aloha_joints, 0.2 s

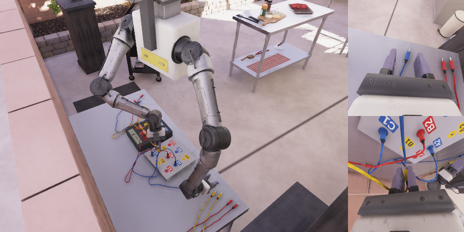R joints 54 -5 -119 96 25 -64 75, 255 175 142, 24 35 -90, -78 62 3, 11. L joints 44 50 -119 65 99 -82 8, 167 492 53, -88 13 -45, 15 99 0, 44. Torso joints 629. Base. Camera 768 846 1163, -50 -53 -68, -71 70 -2
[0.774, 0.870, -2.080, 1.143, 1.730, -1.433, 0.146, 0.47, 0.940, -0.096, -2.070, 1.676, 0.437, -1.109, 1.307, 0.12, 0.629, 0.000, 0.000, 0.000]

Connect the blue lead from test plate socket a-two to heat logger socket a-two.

[0.776, 0.872, -2.081, 1.143, 1.729, -1.432, 0.147, 0.47, 0.940, -0.115, -2.082, 1.633, 0.407, -1.082, 1.280, 0.00, 0.629, 0.000, 0.000, 0.000]
